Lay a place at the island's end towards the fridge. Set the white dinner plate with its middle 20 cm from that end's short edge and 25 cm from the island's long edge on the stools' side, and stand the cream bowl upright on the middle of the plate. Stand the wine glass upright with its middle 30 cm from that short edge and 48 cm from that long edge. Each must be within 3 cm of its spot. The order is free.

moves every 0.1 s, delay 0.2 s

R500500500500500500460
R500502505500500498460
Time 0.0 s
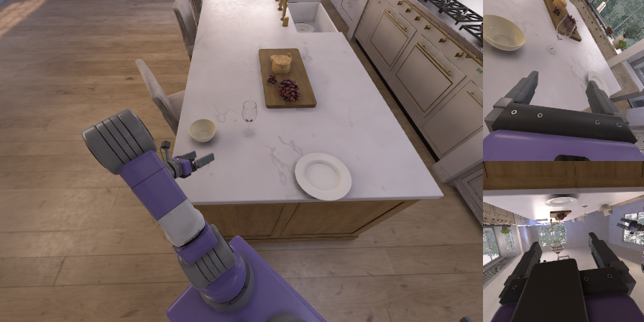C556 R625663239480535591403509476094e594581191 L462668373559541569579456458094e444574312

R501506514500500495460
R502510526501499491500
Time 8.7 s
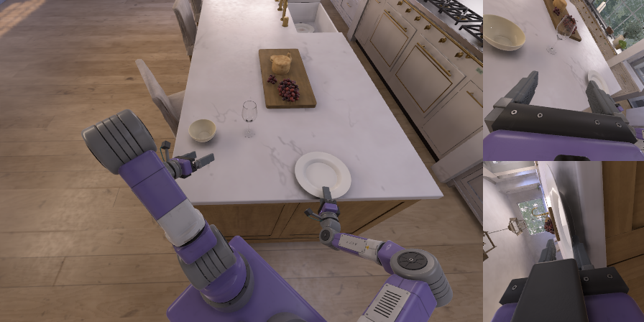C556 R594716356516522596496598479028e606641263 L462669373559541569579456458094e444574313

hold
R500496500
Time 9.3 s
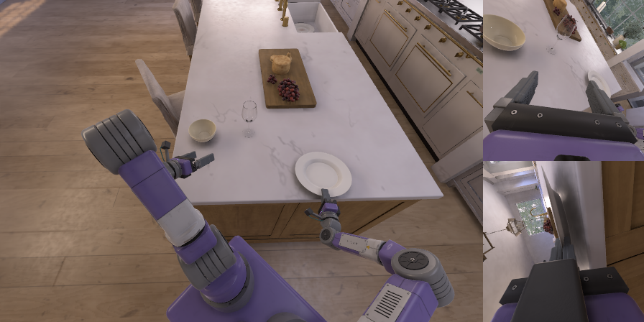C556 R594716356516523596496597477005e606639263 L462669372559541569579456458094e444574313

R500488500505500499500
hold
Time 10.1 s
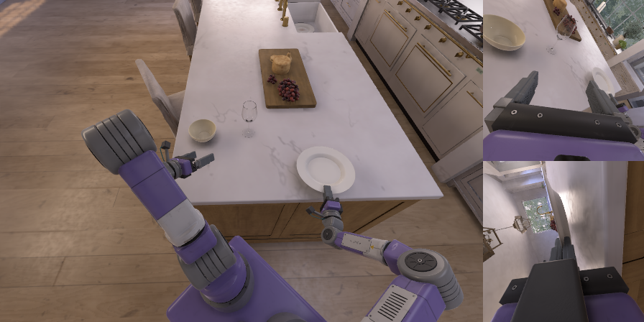C556 R594707357515517597497599483005e606636262 L462669372559541569579456458094e444574313

R453498509503489499500e491504511
R447498511503488499500e487505516
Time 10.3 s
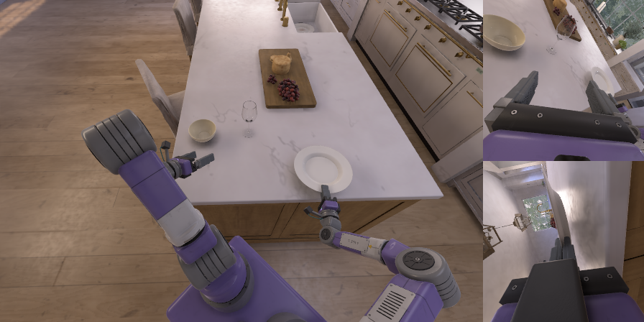C556 R590707357513516598498599484005e606636263 L462669372559541569579456458094e444574312

R446499511503488500500e485506517
R444498510503487500500e485506516
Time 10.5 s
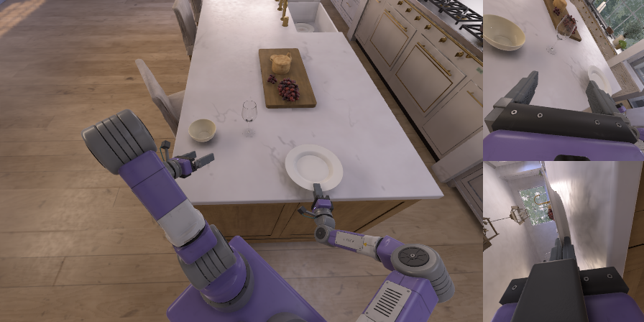C556 R580707359504516599499599484005e603637266 L462668372559541569579456458094e444574312

R445497510503487500500e485506515 Le499499502
R445498510503487500500e484506515
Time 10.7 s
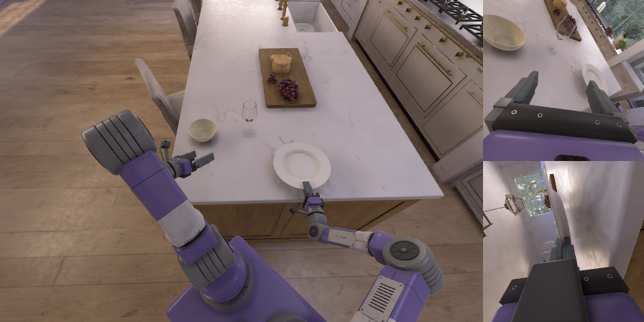C556 R568706362495516599501599484005e600637270 L462668372559541569579456458094e444574312

R445498510503487500500e481507516 Le498499502
R445499509503487500500e481507515
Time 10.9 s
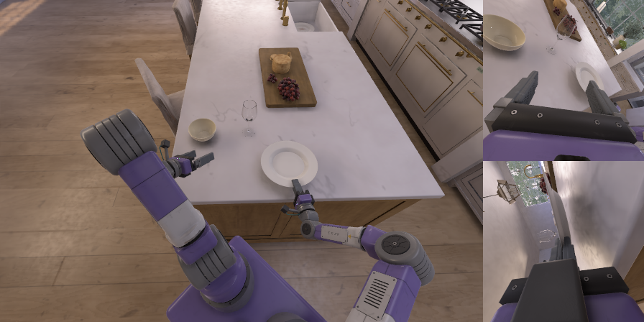C556 R556706364485516598503599484005e596637274 L462668372559541569579456458094e444574312

R446496510503488500500e479505515
R445500508502488501500e477508515
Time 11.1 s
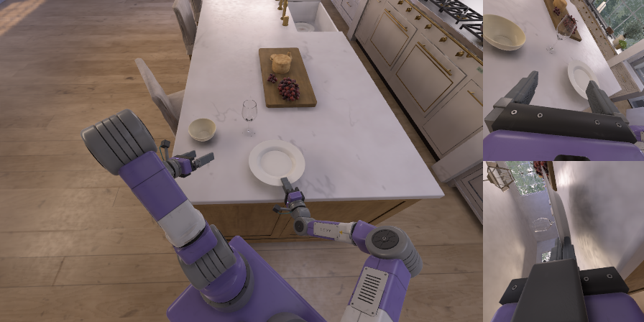C556 R544707366475516595505599484005e592639277 L462668372559541569579456458094e444574312

R445497510503487501500e475508515
R446499509503487501500e477511512
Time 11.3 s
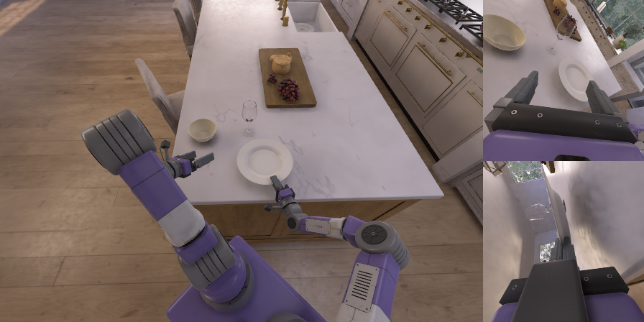C556 R532707368466516593507599485005e587640281 L462668372559541569579456458094e444574312

R446498508503488501500e476511511
R448497508503489501500e473509511
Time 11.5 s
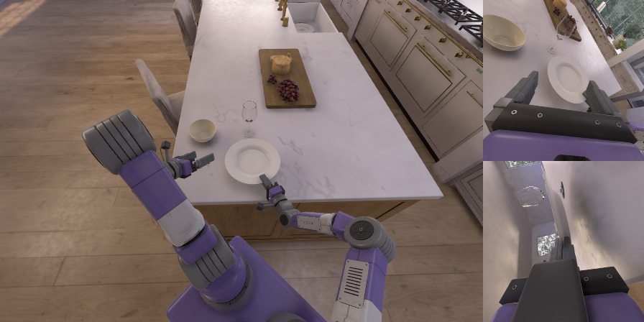C556 R523707370459516590508599486005e581642285 L462669372559541569579457458094e444574312

R450499507502489501500e471512511
R459501507502491501500e476512507
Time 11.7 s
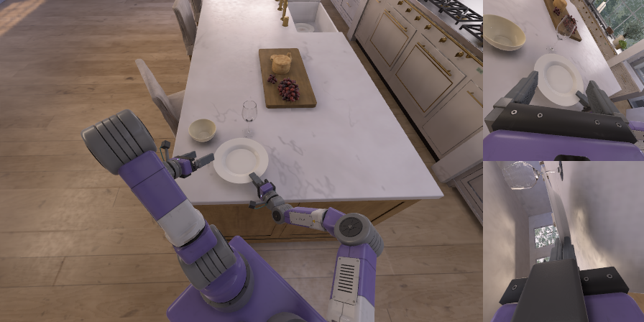C556 R508707373448516584510599487005e576643288 L462668372559541569579456458094e444574312

R470505505501494501500e481511504
R483509503500496501500e486511502
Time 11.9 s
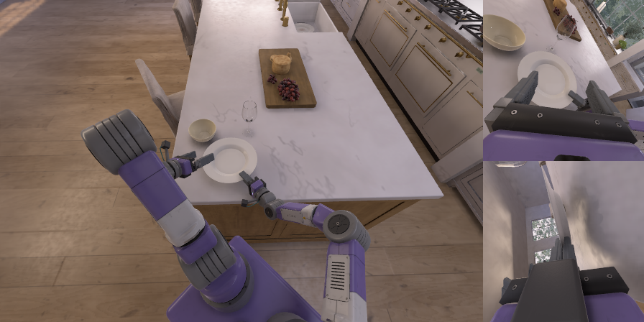C556 R496707374441516579511599488005e569645290 L462668372559541569579456458094e444574312

R491511501500498500500e490510501
R497512500500500499500e495511500
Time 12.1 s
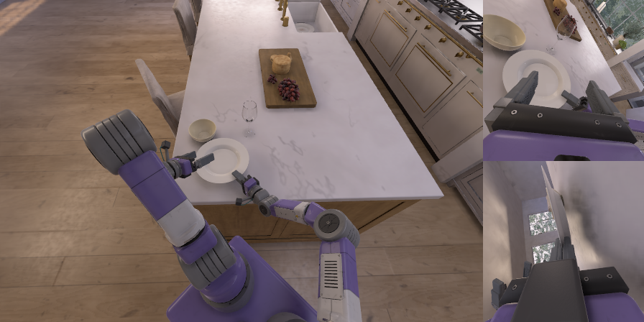C556 R489709376437518575513598488005e565647292 L462668372559541569579456458094e444574312

R499511500500500500500
R501505500
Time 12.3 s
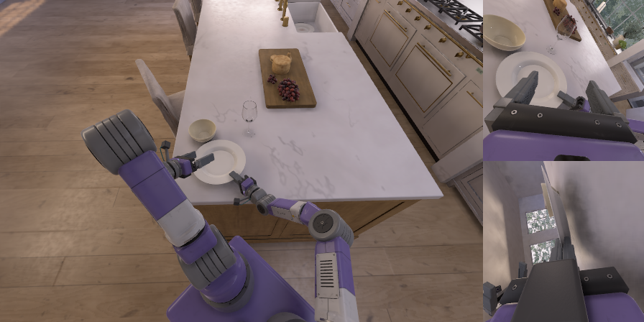C556 R487712376435520574514598486005e562649292 L462669372559541569579456458094e444574312

hold
R500498499502501503500
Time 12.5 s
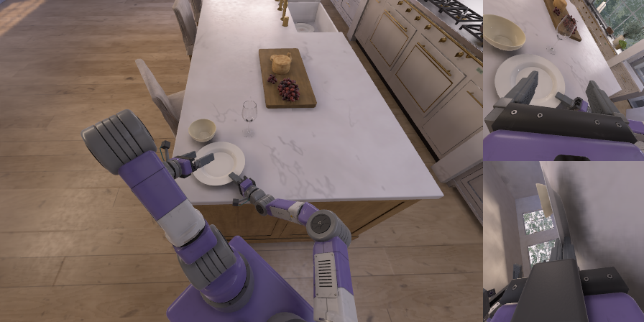C556 R487714376436522573516598485005e561650292 L462668372559541569579456458094e444574312

R500498499501500503500
hold
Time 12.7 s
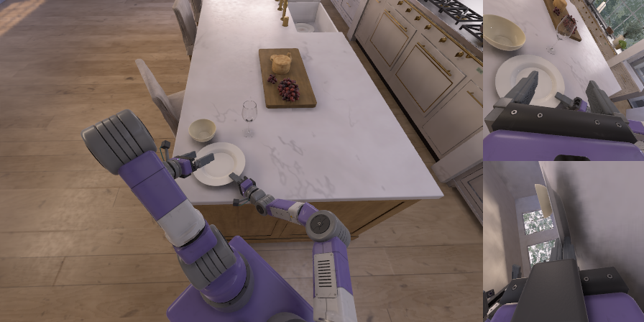C556 R487715376436522573516598485005e561651292 L462668372559541569579456458094e444574312

hold
hold
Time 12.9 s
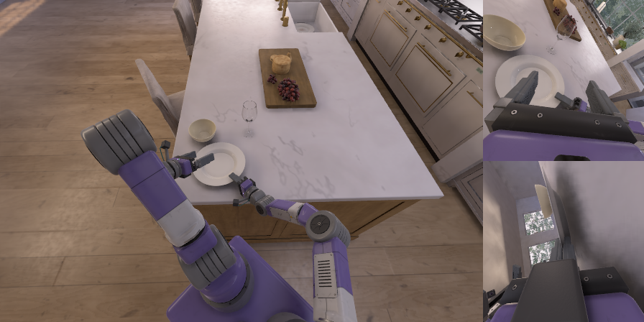C556 R487715376436522573515598484005e561651292 L462668372559541569579456458094e444574312

hold
R499497499
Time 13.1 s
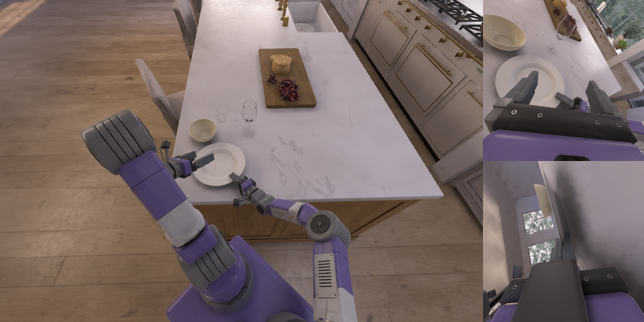C556 R487715376435522573515598484005e561651292 L462668372559541569579456458094e444574312

hold
hold
R500497500
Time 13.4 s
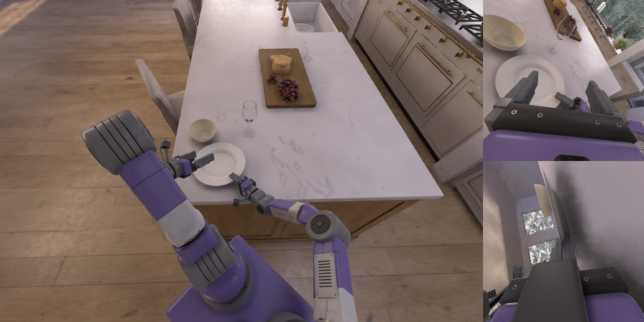C556 R487715376435522573515598484005e561651292 L462668372559541569579456458094e444574312

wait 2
R500499500500500501533
hold
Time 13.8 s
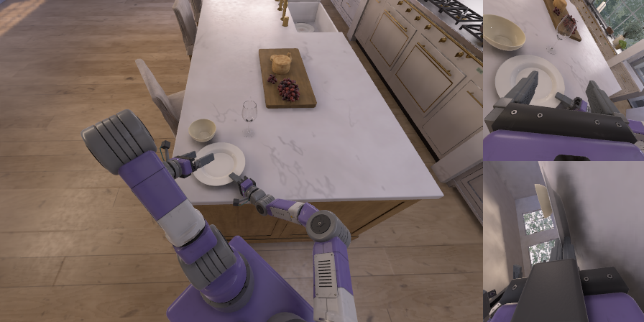C556 R487715376435522573515598484005e561651292 L462668372559541569579456458094e444574312

hold
R500499499502500501500
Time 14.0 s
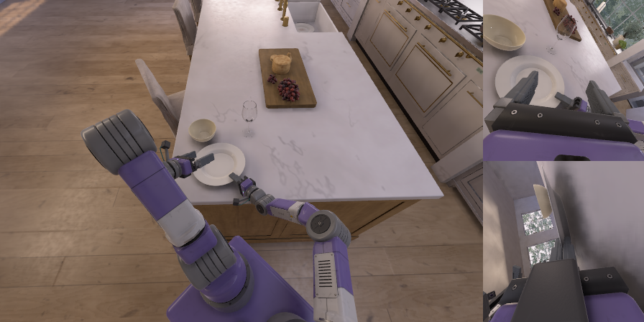C556 R487715376436524573515597482005e561650292 L462668372559541569579456458094e444574312

hold
R500501499
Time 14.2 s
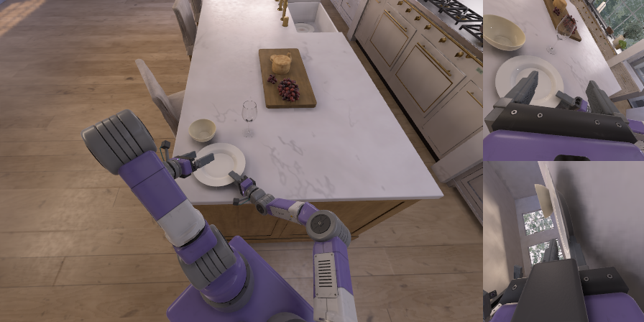C556 R487714376435522573515597483025e561650292 L462668373559541569579456458094e444574312

R503501496 L501501504499499501460
R508500490 L502504512498497501460
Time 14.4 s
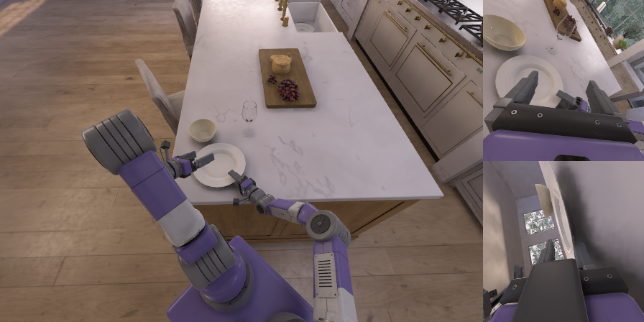C556 R487714376435521573514598484039e561651292 L462668372559541569579456458094e444574312

R515499483 L502509522496494503460
R520498478 L502514532494491504500
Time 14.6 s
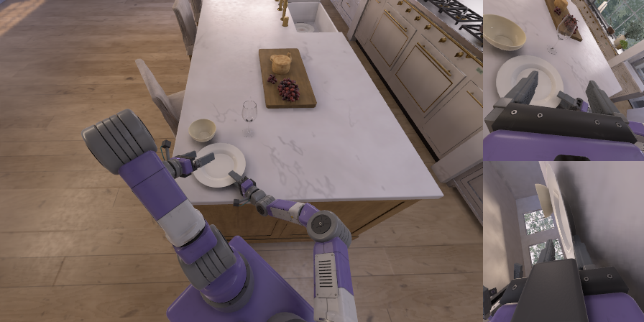C556 R487715376435521573514598484039e562651292 L462669373559541569580457458094e444574312

R522493475 L499517540493489506460
R522482476 L496519543491487507467
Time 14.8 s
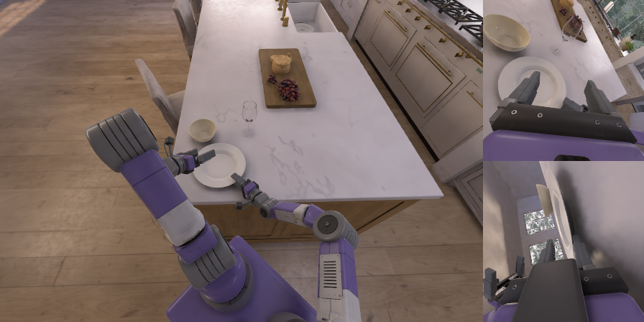C556 R490714372435521573514598484038e566649291 L462670378555544571582457463087e445574314

R522474475500500500540 L492519543491486507500
R522472474500500500540 L489519542491486506500
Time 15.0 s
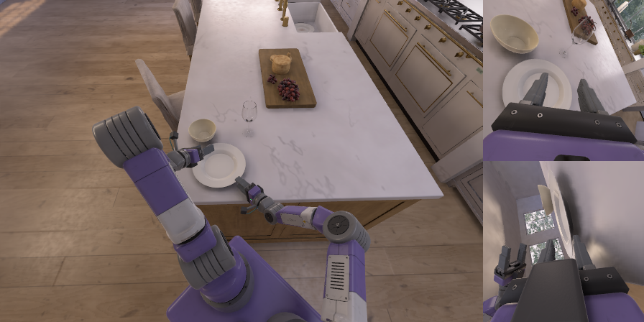C556 R496712365436521573514598484038e571646290 L462675389545552572588459474051e446576317

R522475475500500500540 L484519540491486507500
R520480477500499500540e524478484 L480519538491486507500
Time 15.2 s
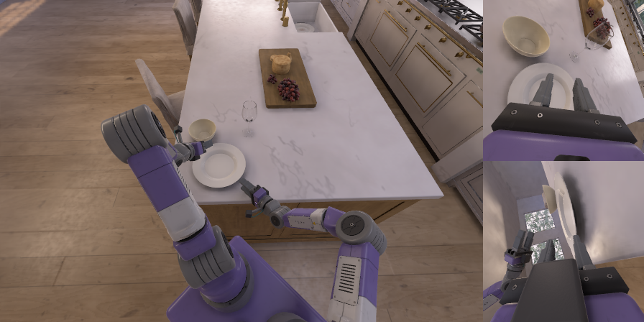C556 R501706360436521574514598484038e577639287 L460679398535559573591462486040e447578320

R515486482500499500539e518486487 L476520536491486507500
R510492488e512491491 L472519535491486507500
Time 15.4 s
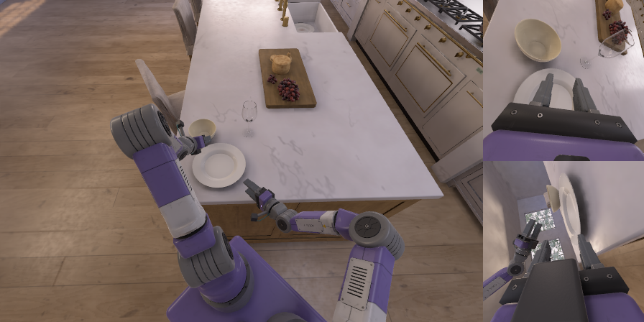C556 R506700355436521574514598484062e582632284 L457684407525565572594466498040e448581325

R506496493 L469519533491487507500
L466519530491487507500
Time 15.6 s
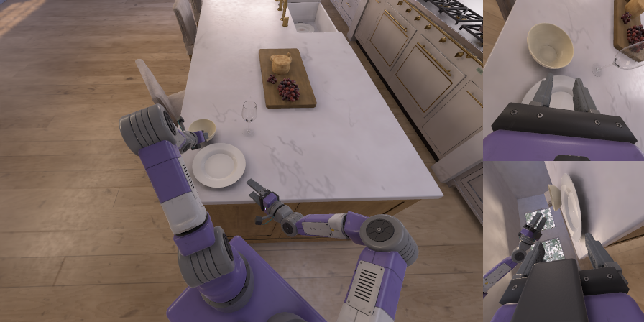C556 R509698351436521573514598484089e587629281 L451688415515571569595471510040e449585329

L465517525492488506500
L467513520493490505500
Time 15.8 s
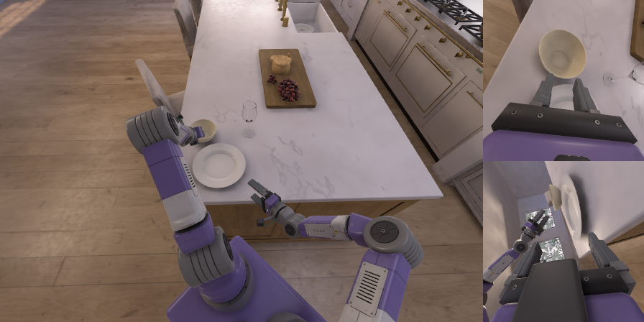C556 R510698350435521573514598484094e588628280 L447691420507575566595475518040e448590334

L473509514495492504500
L483506510497495503500
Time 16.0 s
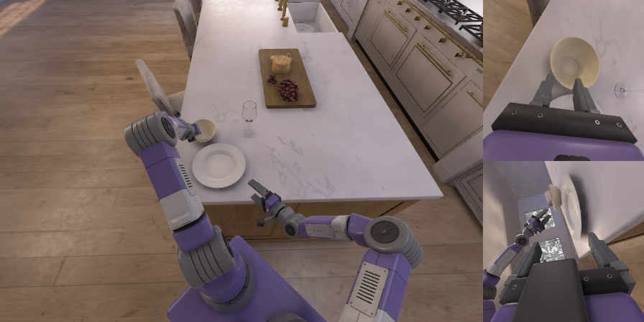C556 R510698350435521573514598484094e588628280 L438696426496580560594482530040e444597336

L491503506499497502500
hold
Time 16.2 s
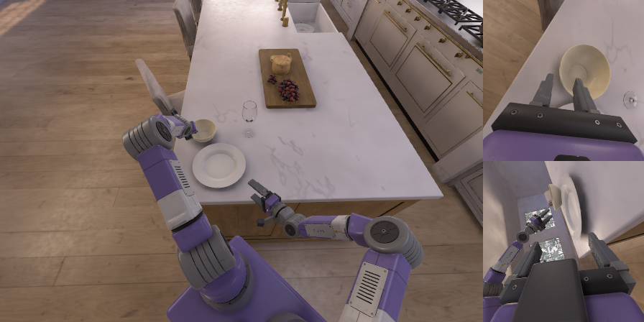C556 R510698350435521573514598484094e589628280 L433698429491582557593485535040e440602337

L498500500
hold
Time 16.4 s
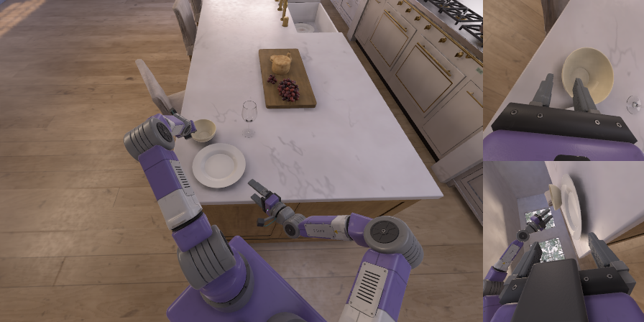C556 R510698350435521573514598484094e588628280 L432698430490582556592487536040e440604338

hold
hold
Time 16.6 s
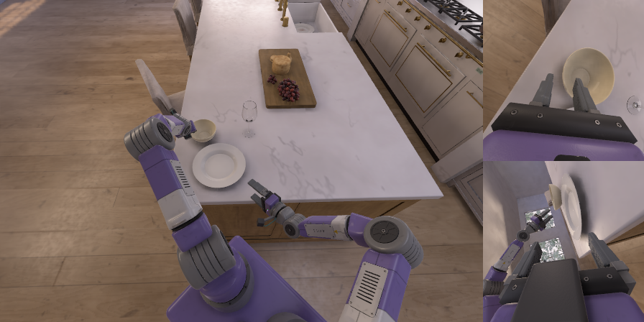C556 R510698350435521573514598484094e588628280 L431699430489582556592487537040e440604338

hold
hold
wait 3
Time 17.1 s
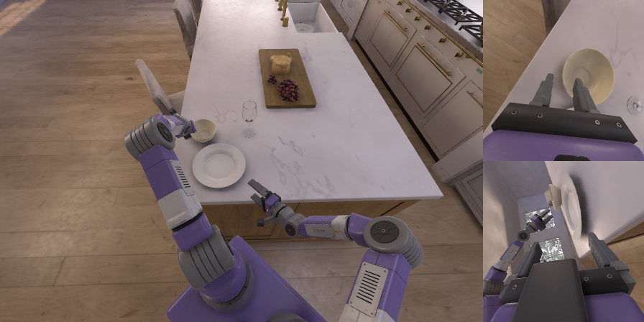C556 R510698350435521573514598484094e588628280 L431698430489582556592487537040e440604338

R501501500
hold
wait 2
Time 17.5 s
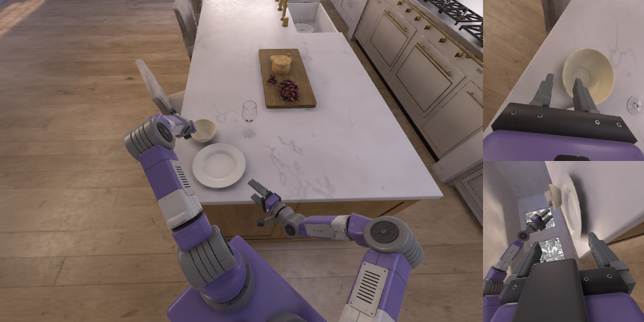C556 R510698350435521573514598484094e589628280 L431698430489582556592487537040e440604338

L499506504
L498512508
R499500501 L497518512
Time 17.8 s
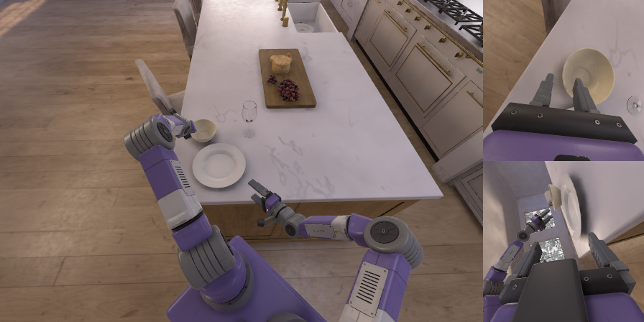C556 R510698350435521573514598484094e589628280 L431698430489582556592487537040e440604338

L497521515
L497521514
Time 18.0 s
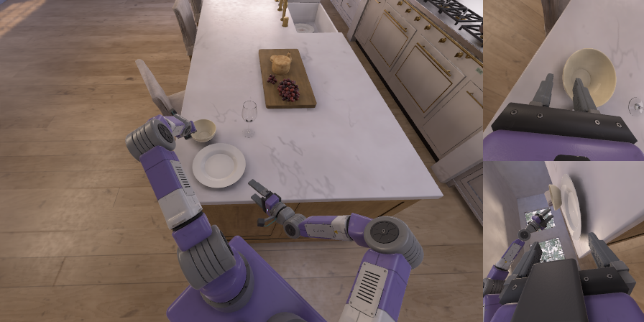C556 R510698350435521573514598484094e588628280 L431700432489582556592487537040e439607340

L497517511
L498512508
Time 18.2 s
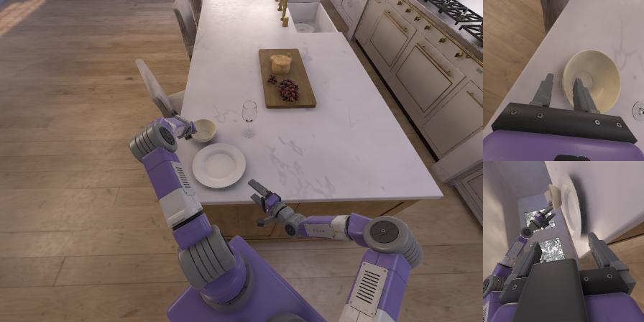C556 R510698350435521573514598484094e588628280 L430704434489582556592487537040e439613341

L499508506
L499504504
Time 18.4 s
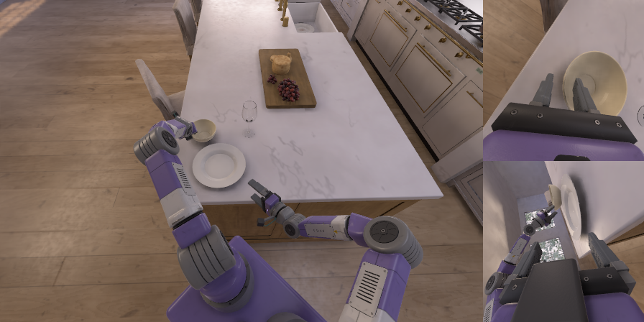C556 R510698350435521573514598484094e588628280 L430709437489582556592487537040e439619343

L500502501
L500500500
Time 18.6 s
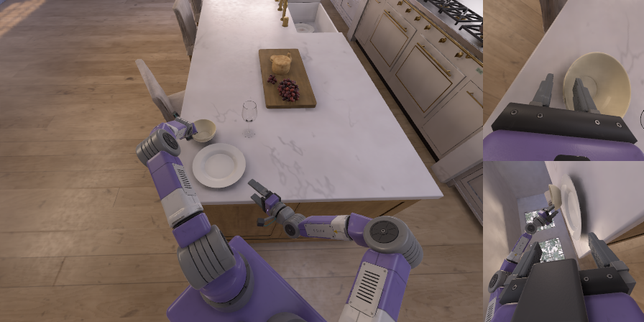C556 R510698350435521573514598484094e588628280 L429711439489582556592487537040e439622344

L500500500500500500460
hold
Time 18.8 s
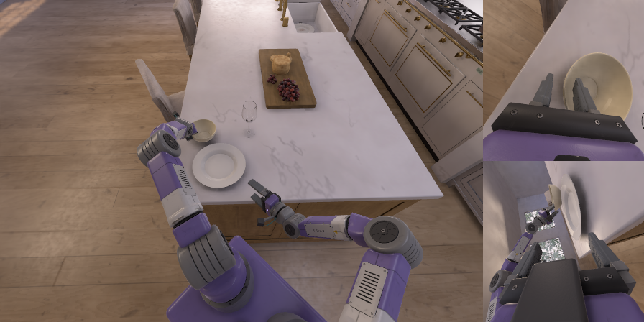C556 R510698350435521573514598484094e588628280 L429712439489582556592487537040e439622344

L500500500
hold
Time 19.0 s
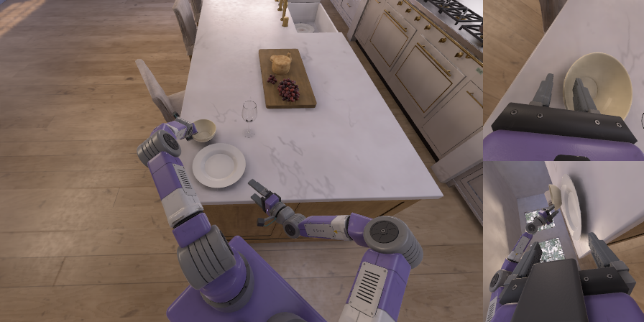C556 R510698350435521573514598484094e588628280 L429712439489582556592487537040e439622344

hold
hold
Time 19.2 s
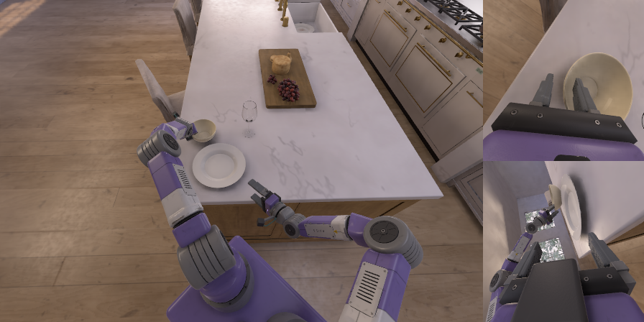C556 R510698350435521573514598484094e588628280 L429712439489582556592487537040e439622344

hold
hold
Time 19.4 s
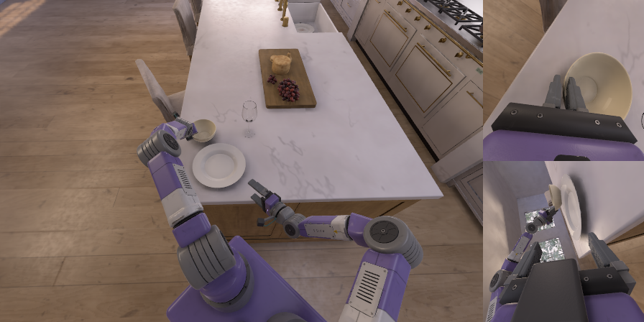C556 R510698350435521573514598484094e588628280 L429712439489582556592487537011e439622344

L500499500
L500493500
L500486500
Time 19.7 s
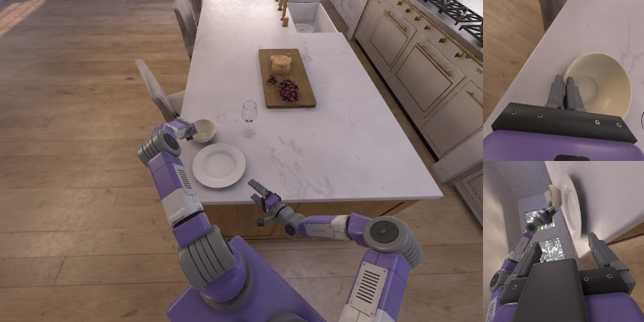C556 R510698350435521573514598484094e588628280 L429712439489582556592487537010e439622344

L501479501
L500477500
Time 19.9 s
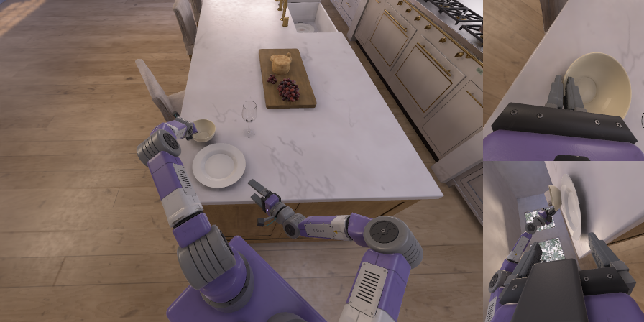C556 R510698350435521573514598484094e588628280 L429711439489582556592487537010e439622344

L501480500
L501487500
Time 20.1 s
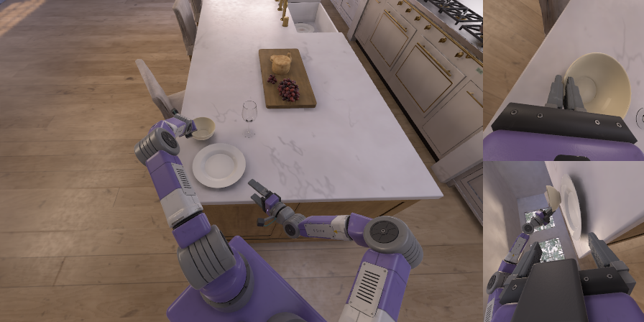C556 R510698350435521573514598484094e588628280 L429707439489582556592488537010e439619343

L500493500501500499500
hold
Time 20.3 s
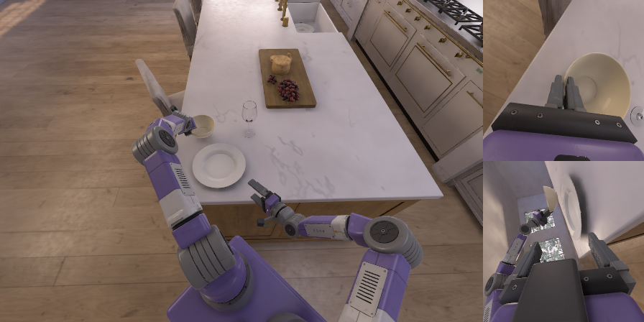C556 R510698350435521573514598484094e588628280 L429702439489582556592487537010e438616342

hold
hold
